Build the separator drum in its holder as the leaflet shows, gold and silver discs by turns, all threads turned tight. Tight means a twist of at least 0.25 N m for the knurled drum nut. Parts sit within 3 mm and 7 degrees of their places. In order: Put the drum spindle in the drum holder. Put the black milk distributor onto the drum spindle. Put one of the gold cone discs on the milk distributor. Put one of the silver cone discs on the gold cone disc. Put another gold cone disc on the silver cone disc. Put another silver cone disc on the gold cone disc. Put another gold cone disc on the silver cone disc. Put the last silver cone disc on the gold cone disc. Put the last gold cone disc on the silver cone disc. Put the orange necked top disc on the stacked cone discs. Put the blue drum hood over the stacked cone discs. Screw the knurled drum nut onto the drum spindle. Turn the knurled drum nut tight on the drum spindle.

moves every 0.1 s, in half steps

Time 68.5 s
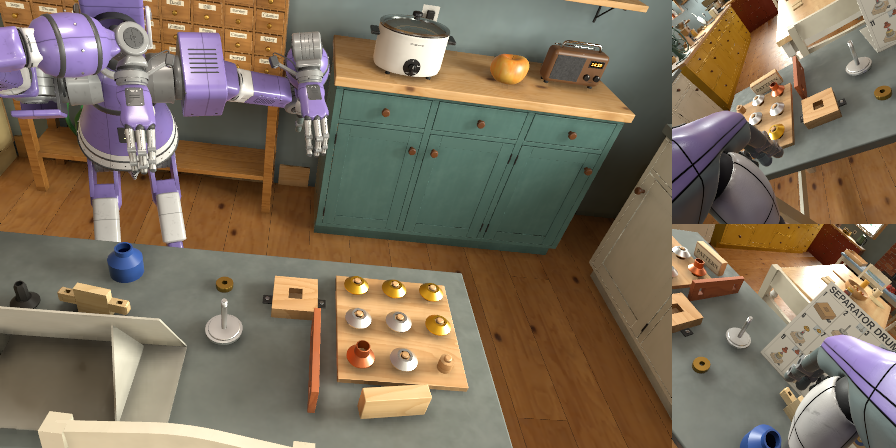C538 R420655487500600500533500406096t515488623i521606624m504606625r487607622e350604467 L503662535500600500466500594096t515512623i521394624m504394625r487393622e495668608

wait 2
Li501500500r500511501
Li502500500m501500500r500542494
Li502500500m502500500r502563467
Lm502500500r503550448
Lr503523456
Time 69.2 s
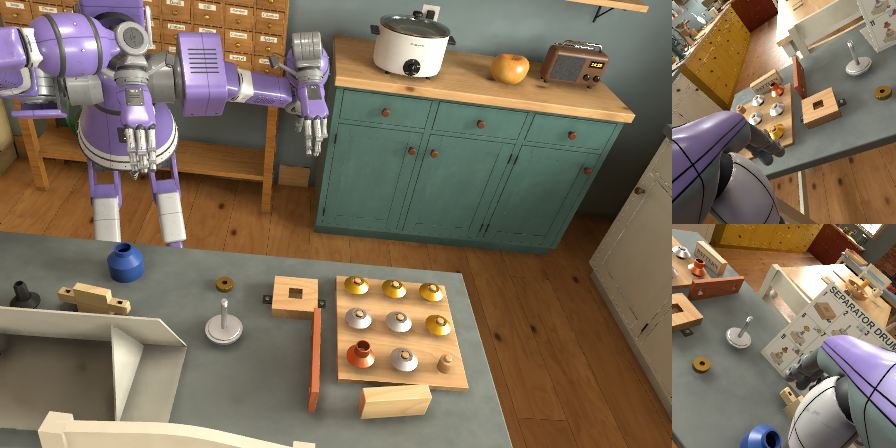C538 R420655487500600500533500406096t515488623i521606624m504606625r487607622e350604467 L503662535500600500466500594096t515512623i523394624m506394625r489457590e495668608

Lr501504479
Lr500500492
Li501502501
L495502485t500494501i500509501m500506500
L488508462t500489501i500514501m500512500
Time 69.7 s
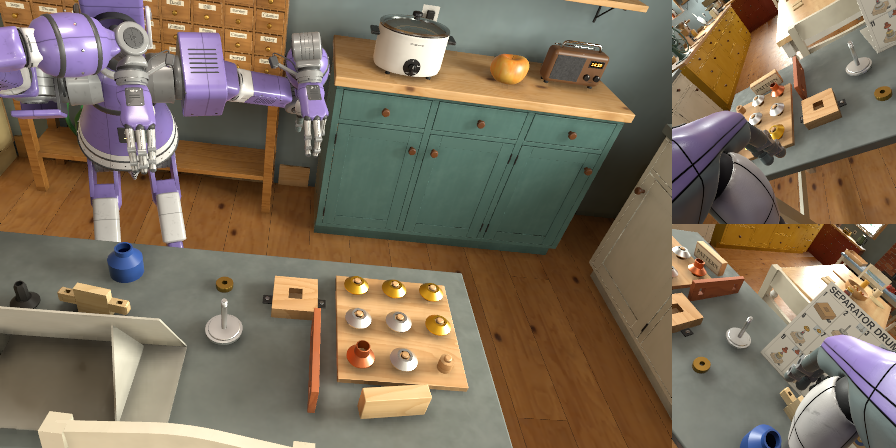C538 R420654487500600500533500406096t515488623i521606624m504606625r487607622e350604467 L502663533500600500466500594096t515511623i524398625m506395625r490460567e496668608

L482514436t500489501i500512500m500512500
L475516415t500488500i500510500m500512500
L471518403t500487500i500511500m500512500
L470520398t500487500i500511500m500512500
L470520398t500487500i500511500m500512500
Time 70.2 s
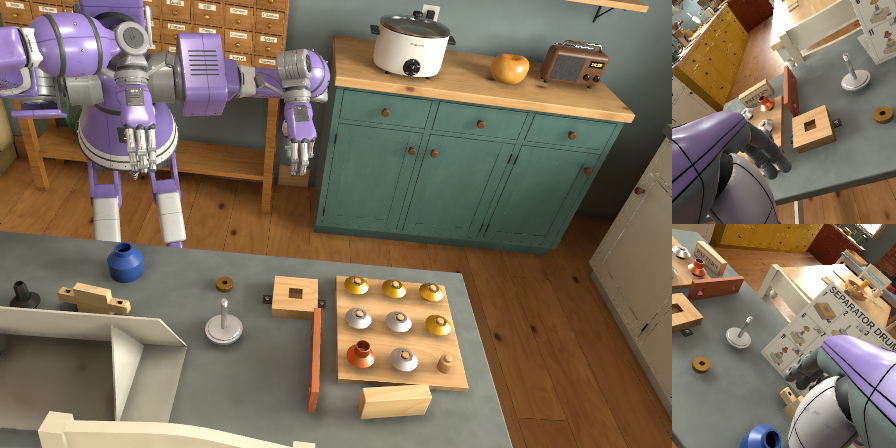C538 R420655487500600500533500406096t515488623i521606624m504606625r487607622e350604467 L496667511500600501467499594059t515491624i523418626m506416625r490460566e505654597

L469520396t500489500i500512500m500512500
L470518398t500490500i500510500m500512500
L469518400t500491500m500505500
L470520398t500498500m500505500
L470520398t500497500m500502500e503444401
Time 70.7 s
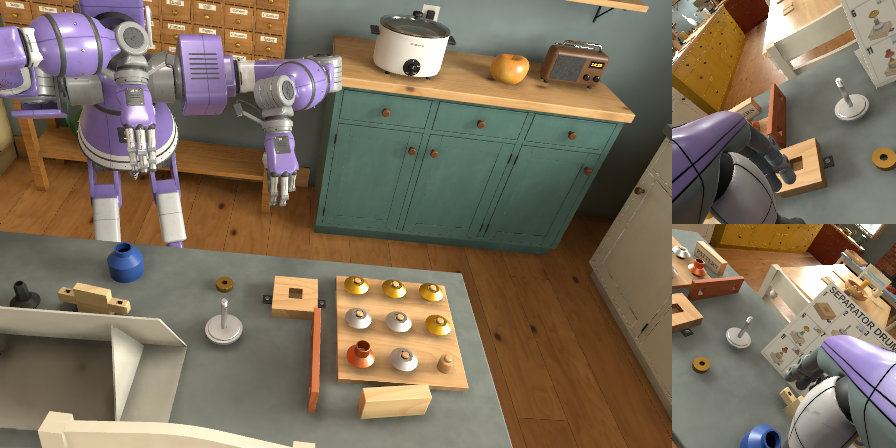C538 R420654487500600500533500406096t515488623i521606624m504606625r487607622e350604467 L488672483500600501467499594031t515476624i523431626m506430625r490460566e511634574

L470518398t500498499i500503499m500503499r500500499e496460397
L469518396t501491498i500505499m500505498r500500497
L469518396t500499500i500501500m500501500r500499500
L470518398t500496500i500501500m500502500r500499499
L470520398t499503501i500497500m500497501r500500501
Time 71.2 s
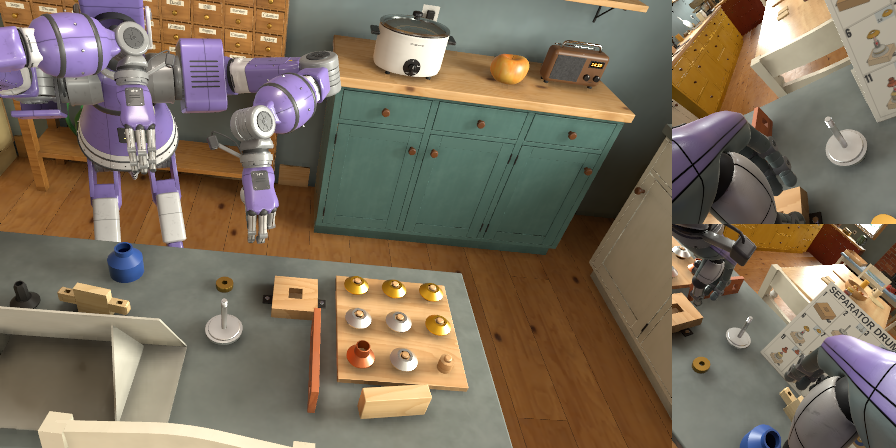C538 R420654487500600500533500406096t515488623i521606624m504606625r487607622e350604467 L479677456500600501467499594023t515472624i523434625m506434625r490459565e507624545

L469520396i500498500r500500501
L471518396
L470518398e452512407
L474514417t500501500
L480510436498502499500
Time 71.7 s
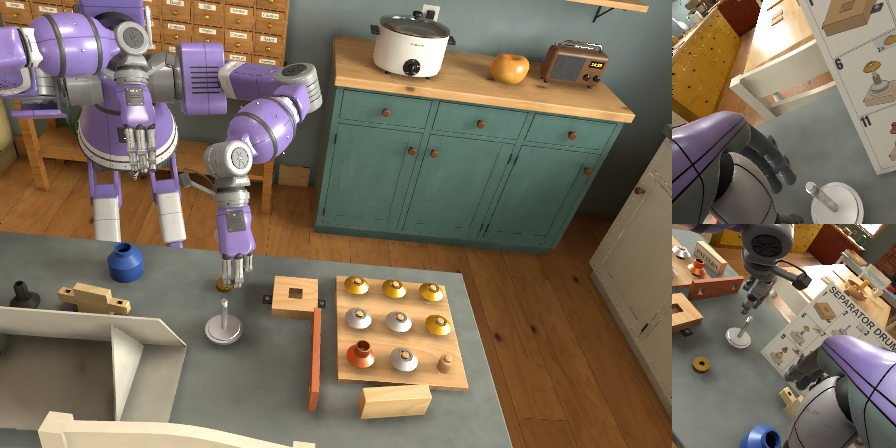C538 R420655487500600500533500406096t515488623i521606624m504606625r487607622e350604467 L471683429500600501467499594027t515474624i523432625m506431625r490459566e495624521

L490504463
hold
hold
hold
hold
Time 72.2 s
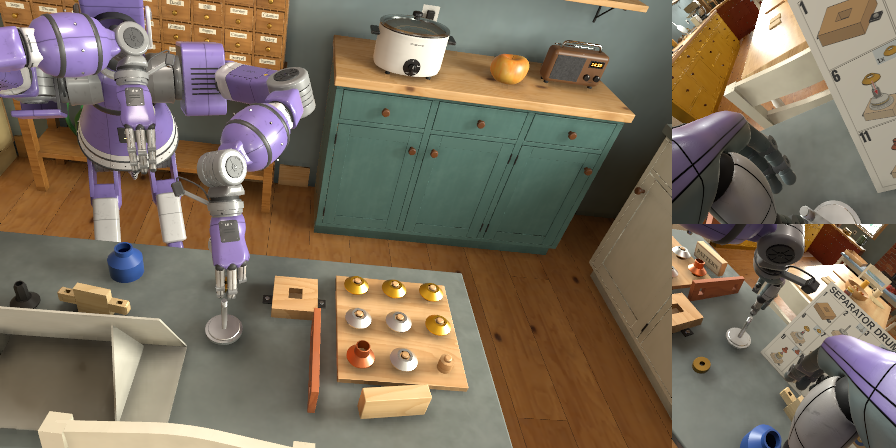C538 R420655487500600500533500406096t515488623i521606624m504606625r487607622e350604467 L470683425500600500467500595028t515474624i523432625m506431625r490459566e492625517

L503520497500498500500
L506540496
L505548498
L502544501
L500540500
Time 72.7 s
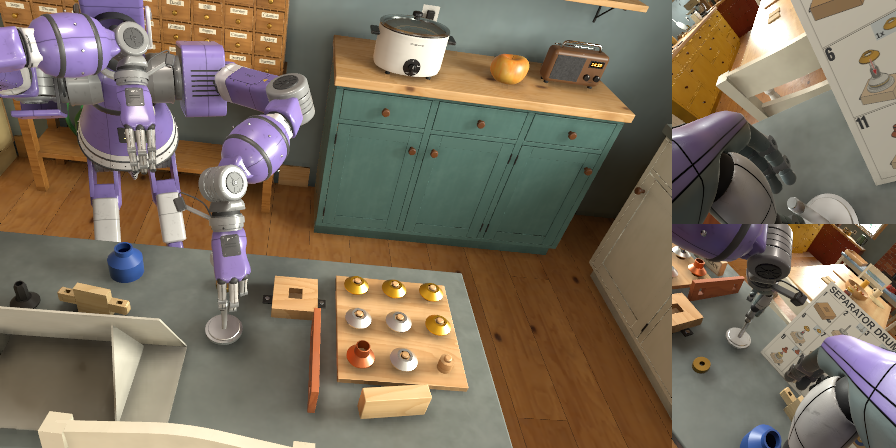C538 R420655487500600500533500406096t515488623i521606624m504606625r487607622e350604467 L471692424500600500467500594028t515475624i523432625m506431625r490459566e492629516

L500534500
L500520500
hold
hold
hold
Lt500495500i500504500m500505500
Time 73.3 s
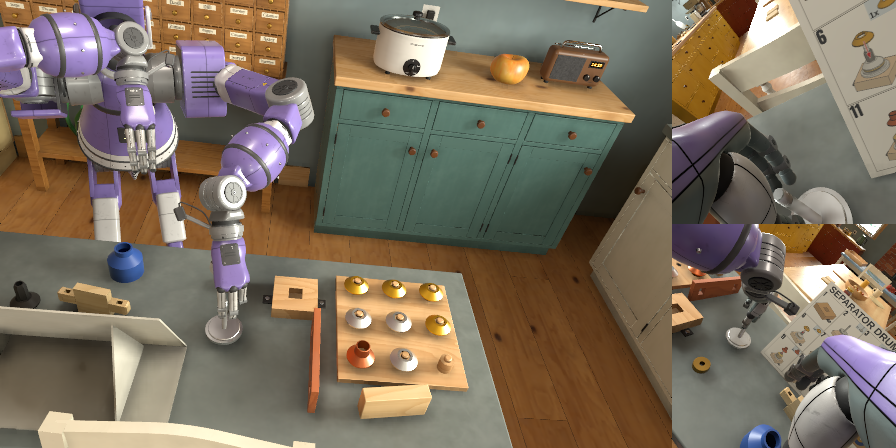C538 R420654487500600500533500406096t515488623i521606624m504606625r487607622e350604467 L471697424500600500467500594028t515475624i523432625m506431625r490459566e492631515

hold
Li500504500m500505500
Lt500496500i500504500m500505500
Li500504500m500505500
Lt500497500i500504500m500505500
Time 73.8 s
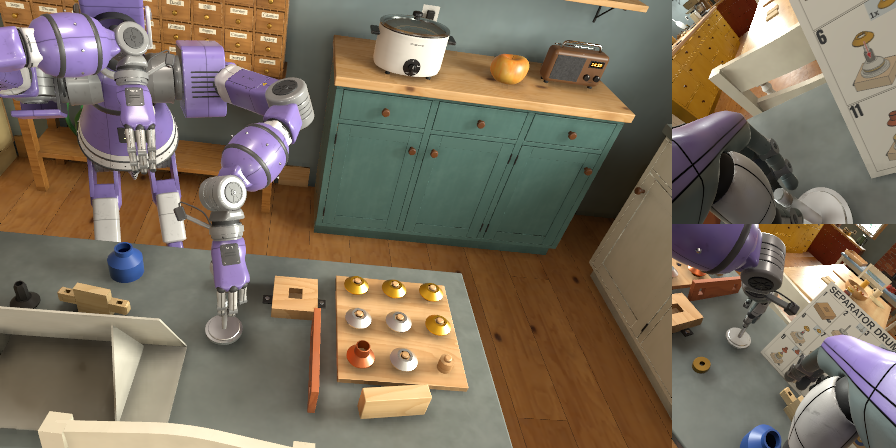C538 R420655487500600500533500406096t515488623i521606624m504606625r487607622e350604467 L471697424500600500467500594014t515468624i523439625m506439625r490459566e492631515

Lt500496500i500504500m500505500
Lt500496500i500504500m500505500
Lt500496500i500504500m500505500
Lt500501500i500505500m500501500
Lt500501500i500505500
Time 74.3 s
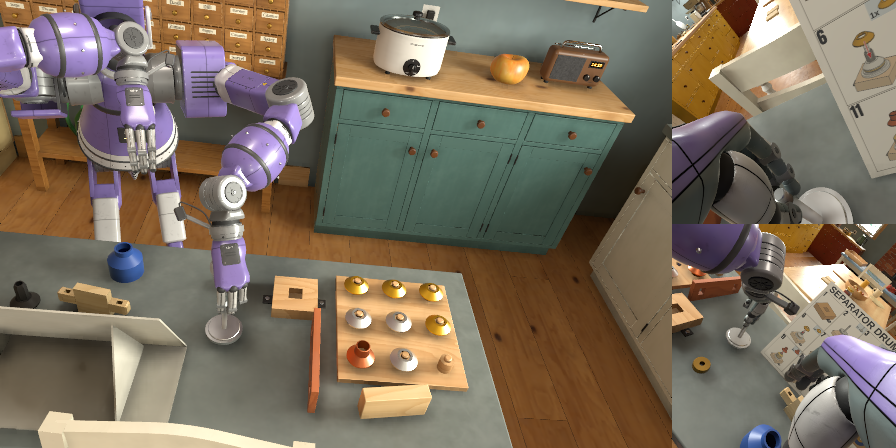C538 R420655487500600500533500406096t515488623i521606624m504606625r487607622e350604467 L471697424500600500467500594006t515465625i524444626m506445626r490459566e492631515

Lt500495499i500501500m500503499
Lt501490497i499501499m500505498r500500498
Lm500504498r500500497
R502508494496500499500 L500492500i499503499m500505498
R505522485491498497500 L502476501t500493498i499504498r500500497
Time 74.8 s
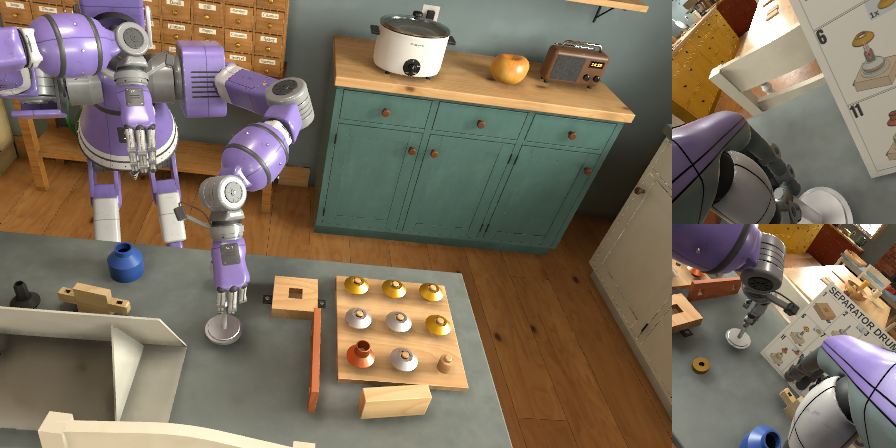C538 R420655487500600499533499406096t515488623i521606624m504606625r487607622e350604467 L471697424500600500467500594004t515464624i524444626m506445626r490459564e492630515

R510538472481496493500 L507454505t500492498i499505498r500500497
R514554460473496493500 L514436514t500491498
R517566453469496491500 L522422523t500492498r500500497e520476534
R519568454468494489500 L528418529t500491497e521474541
R519568454468494489500 L534420531500500500500t500490497m500506497r500499497
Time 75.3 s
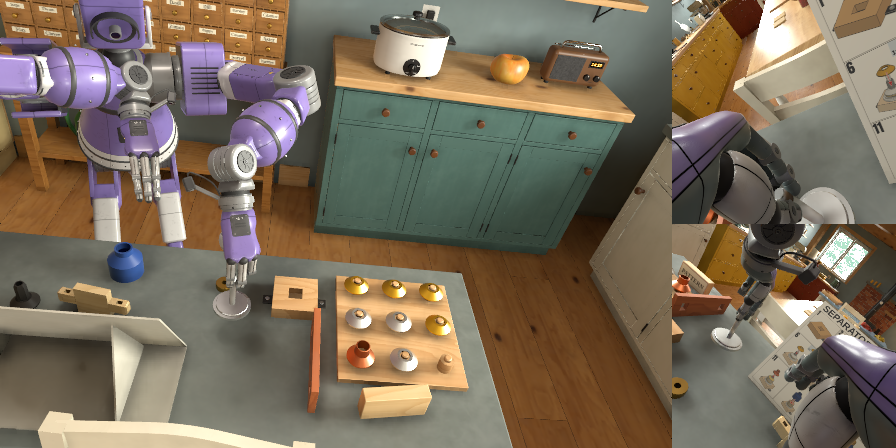C538 R424668477507597478536477409096t515488623i521606624m504606625r487607622e354611464 L475682428500600500467500594003t516464625i524444625m506446626r490459560e495624522

R517568451468494489500 L533420533i499505498
R517566451468496489500 L528436529r500499498
R517568451467496491500 L522460523m499506497r500499498
R514556460474496491500 L512484513
R510542472481496493500
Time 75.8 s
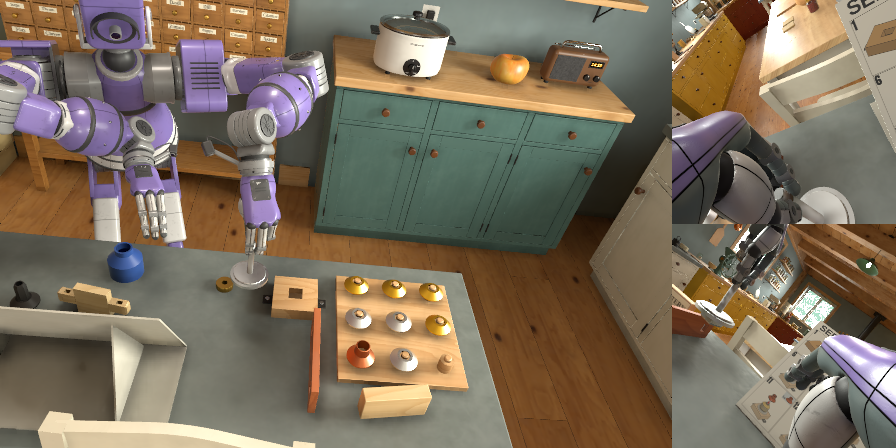C538 R429687462518585450536447423096t515488623i521606624m504606625r487607622e363622461 L482666435500600500466500594003t516463624i524445625m506446626r490458556e499619530

R504524482489498496500 L500496500
hold
R501502498498500499500
hold
hold
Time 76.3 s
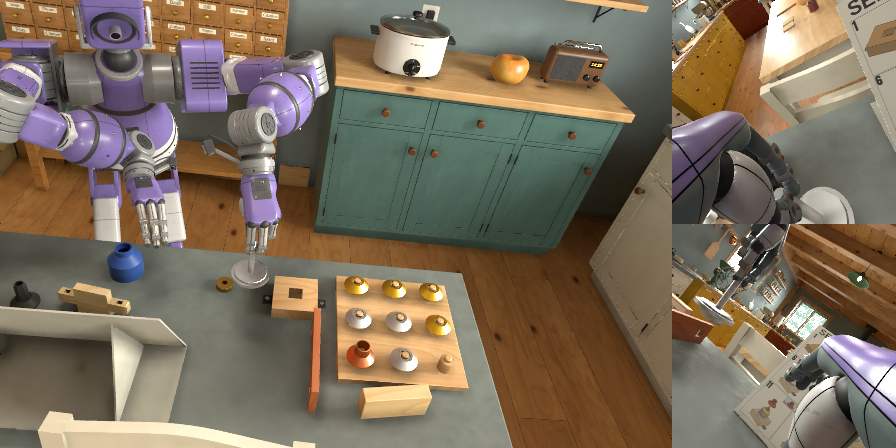C538 R430690459520582446536442427096t515488623i521606624m504606625r487607622e365625461 L483666435500600500467500594003t516463624i524445625m506446626r490458556e499619530

L517514512500498500500
L536530525500494500500
L556546539500492500500
L569556545500490500500
L574560549500488500500e531542549
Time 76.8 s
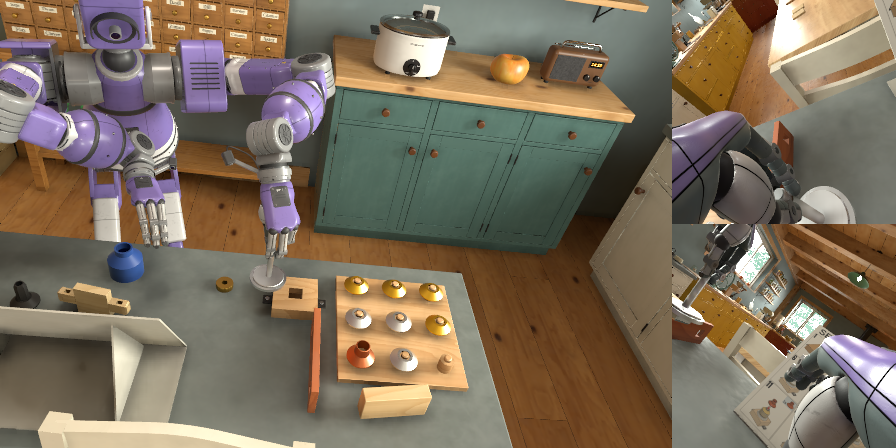C538 R430690459520582446536442427096t515488623i521606624m504606625r487607622e365625461 L494675443500600500461500592003t516463624i524445625m506446626r490458556e504623539

L568556547500488500500e526536547
L553544536501492498500e516522538
L534528523501494498500e509516522
L515514512
L505502504
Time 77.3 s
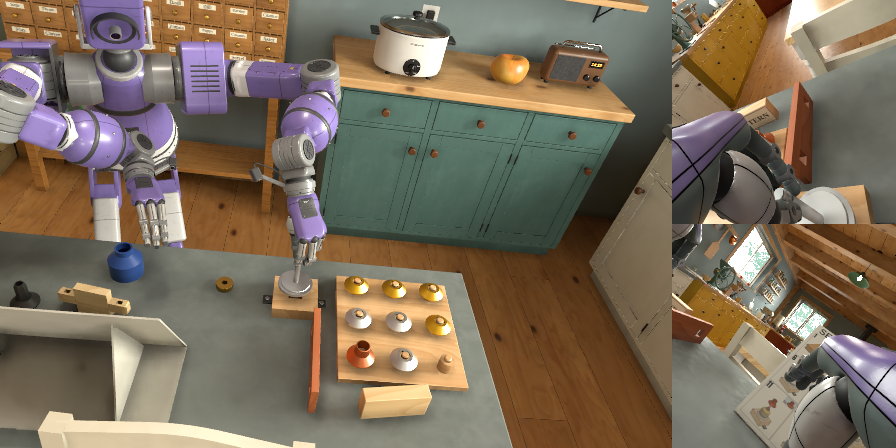C538 R430690459520582446536443426096t515488623i521606624m504606625r487607622e365625461 L506686451501600500455500589003t516463624i524445625m506446626r490458556e508630547

L500498500
Lt499490497r500499500
L500500500
L500508500
L503518499
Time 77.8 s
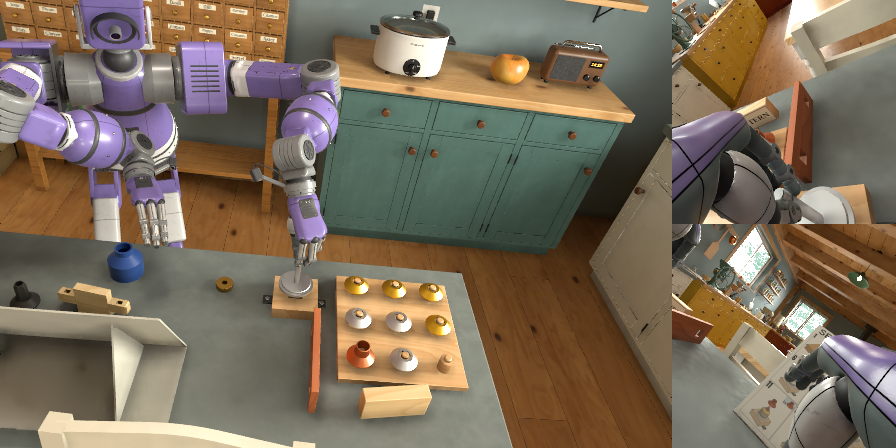C538 R430690459520582446536442427096t515488623i521606624m504606625r487607622e365625461 L506686451501600500455500589003t515463625i524445625m506446626r490457556e508630547

L503518499
L502514501
L500510500
L500508500
L500504500
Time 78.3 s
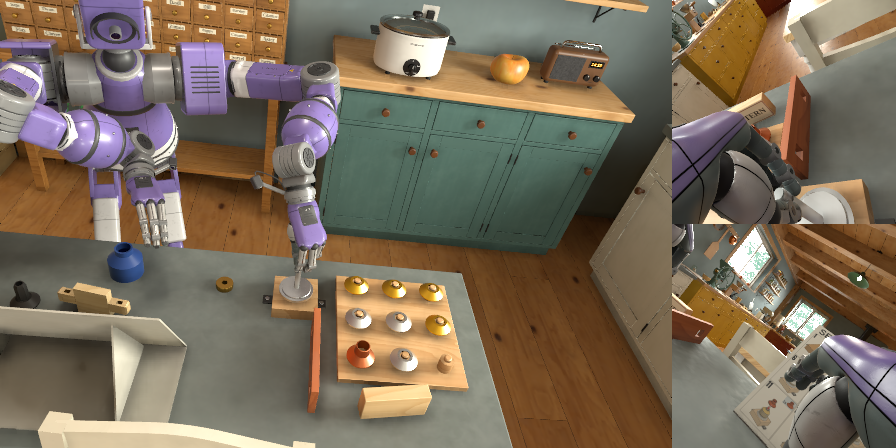C538 R430690459520582446536442427096t515488623i521606624m504606625r487607622e365625461 L507690451501600500455500589003t515463625i524445625m506446626r490457556e509632547

hold
hold
L500508500
L499516502499500502500
L499512502
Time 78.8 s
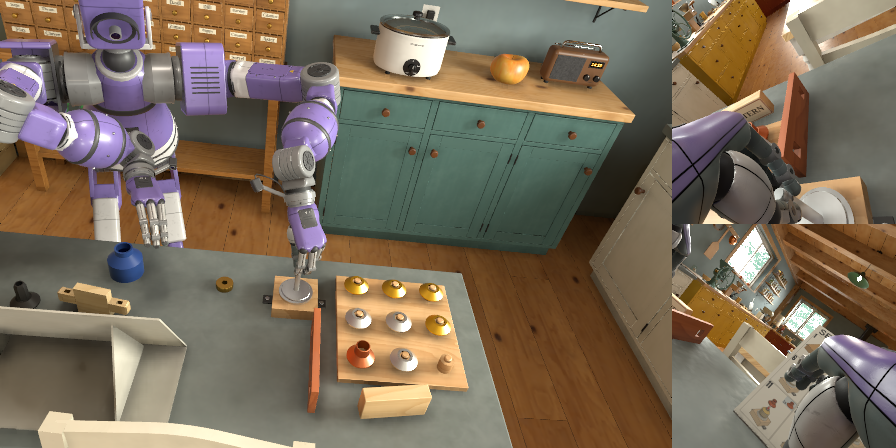C538 R430690459520582446536442427096t515488623i521606624m504606625r487607622e365625461 L507693451501600500455500589003t515463625i524445625m506446626r490457556e509632547

hold
hold
Rm500499500
Ri498500500m500485500r500492501
Ri496500500m500453485r500462496
Ri495500500m501445465r502437471
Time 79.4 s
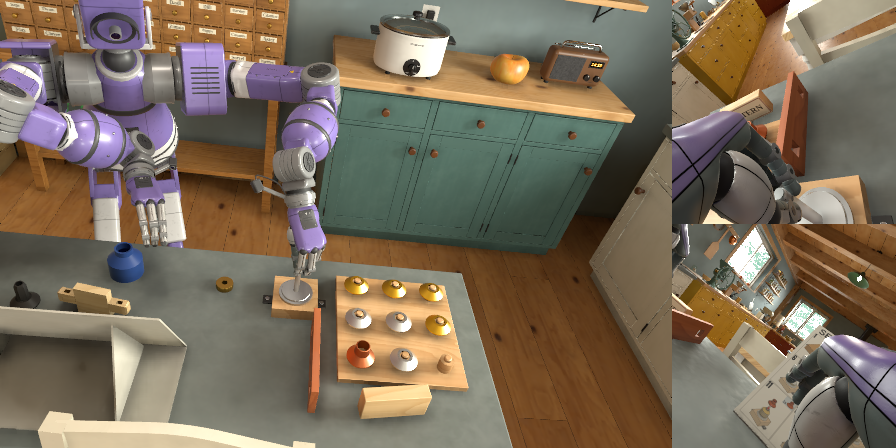C538 R430690459520582446536442427086t515488623i518606624m504572618r487580621e365625461 L507693451500600500455500589003t515463625i524445625m506446626r490457556e509632547

Rm502459453r502447450
Ri498500500m502483465r503474454
Rr501496474
hold
Rr500501496
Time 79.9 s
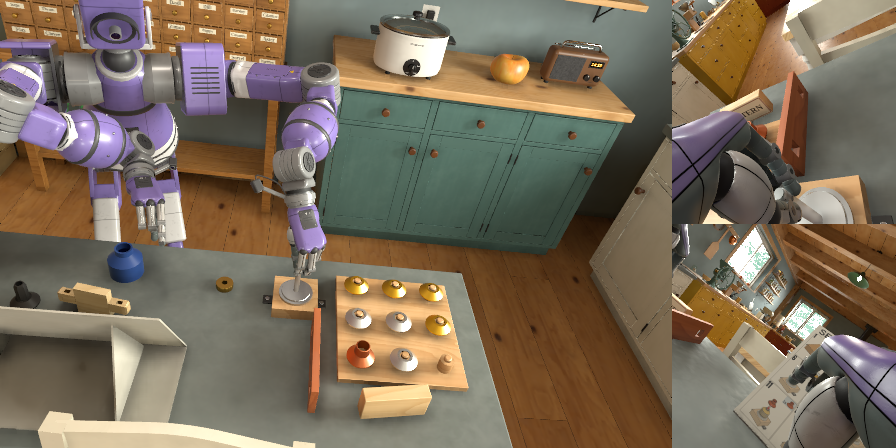C538 R430690459520582446536442427072t515488623i515606624m506544575r490540568e365625461 L507693451500600500455500589003t515463625i524445625m506446626r490457556e509632547

R495488496502500501500t500505501i500495501m500500499r500500498 L500502500t499495499i500502500m500503499
R488470487504498501500t500511502i500489502 Lt500501500i500501500m500501500
R473462467509498505500t500512501i500488501 Li500499500m500499500
R452466445516496508500t500513500i500487500 Lt500501500i500498500m500498500
R433474432520494509500t500510500i500489500 L500488500t500502500i500497500m500497500
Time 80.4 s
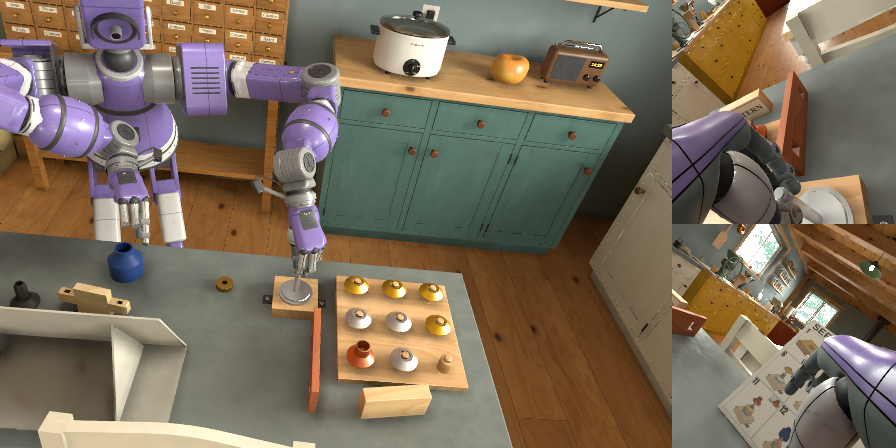C538 R422683451517587454540451423048t515503625i516589625m506544574r490540566e350617461 L507693451500600500455500589007t515465625i524443626m506444626r490457556e509632547

R422486432524494511500t500511500i500488500e348486510 L500464500t500503500i500497500m500497500
R419496442524494511500t500513500i500488500e349524513 L497440508t500508500i500492500m500490500r500502504
R411502445524492511500t500511500i500489500e354542523 L494422523t500508500i500491500m500489500r500503506
R407510452524492511500t500509500i500495500e369540534 L489414538500502500500r500503507
R405514462524494511500t500502500i500497500e385536542 L486414550i500496500r500501506
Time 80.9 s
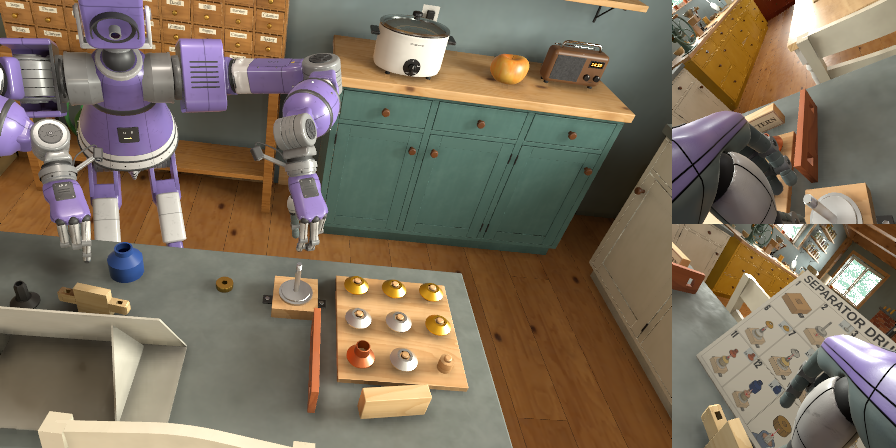C538 R398683436510596475549474417025t515519625i516574625m506544574r490540566e311622466 L505674457500600499455501589026t515474625i524433625m506432626r490460562e509628552

R406518473524494511500t500502500e401540546 L486418559502502501500r500500504
R404522483524494511500t500501499i500496499r500500499e415540549 L485422560
R403528491522494510500t500507499i500492499m500500497r500500497e424536552 L484422562502504501500r500500501
R408530497519494511500t500501500i500501500m500500501r500501500e436538550 L483424566r500500501
R421532502518494510500m500500501r500500501e452540540 L482424570
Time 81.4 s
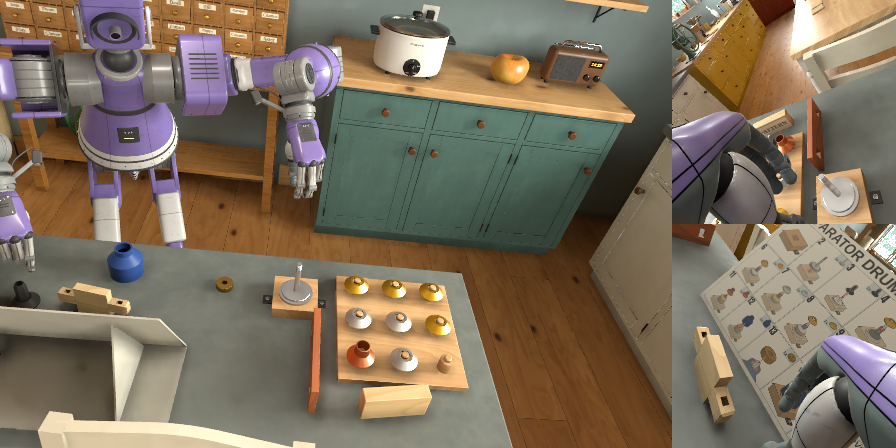C538 R374690434503600494555493417018t515523624i516569625m506543573r490540564e288633479 L501655473500600499457501590028t515475625i524432625m506432626r490460566e510626566

R448530503513496507500e469526527 L482430570502502501500
R474522501i499501500 L486448559502504501500
R491510501501500503500t500499500 L491476543
L495490526
L497498509
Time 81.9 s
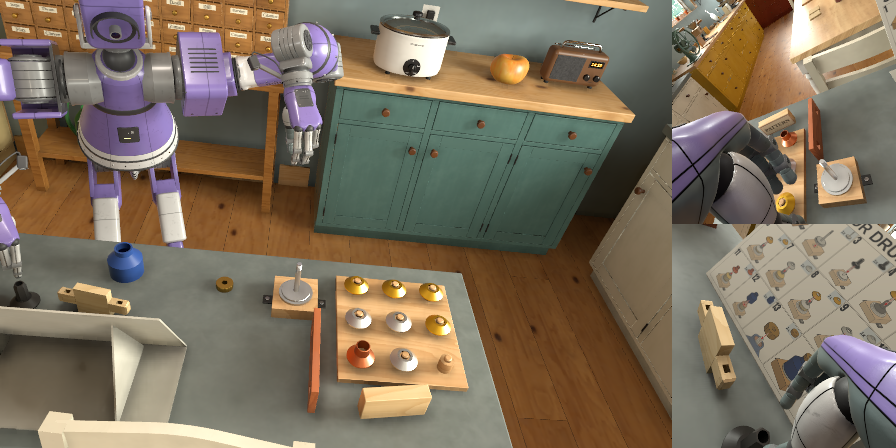C538 R367694435500600500556500417023t515521624i515573625m506543574r490540566e283636483 L497644487500600499459501591028t515475625i524432625m506432626r490460566e510627574

hold
hold
hold
R500520494500502500500
R500542489
